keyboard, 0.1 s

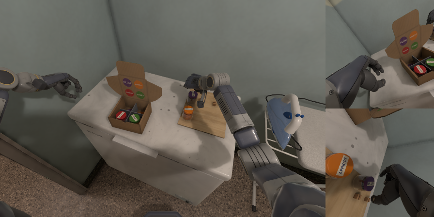R 169 552 602, 30 82 49, -86 0 52, 43, tips 15 7 125, 15 87 125, 6 43 74, -10 40 66, -21 39 59. L -374 452 472, 25 96 14, -27 21 -94, 17, tips 15 -31 124, 24 -63 126, 6 -63 125, -10 -40 66, -22 -39 59. Base. Head 0 49. Camera 659, 0 76 65, 100 0 0

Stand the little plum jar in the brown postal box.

R> f5 x8 thumb 0 5 0 index 0 -5 0 middle 0 0 -2 ring 0 0 -1 little 0 0 -1
